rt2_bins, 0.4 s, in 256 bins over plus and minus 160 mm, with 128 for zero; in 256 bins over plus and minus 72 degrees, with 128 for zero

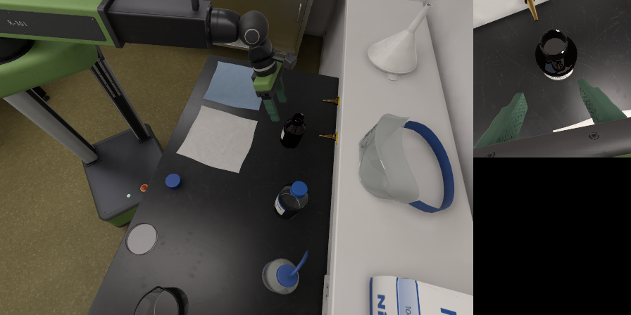R 566 640 132, 32 25 -91, 62 -78 0, 72. Camera 907 277 696, -40 25 -88, 51 86 1

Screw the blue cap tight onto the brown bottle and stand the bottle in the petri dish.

0 159 142 128 128 128 126 88
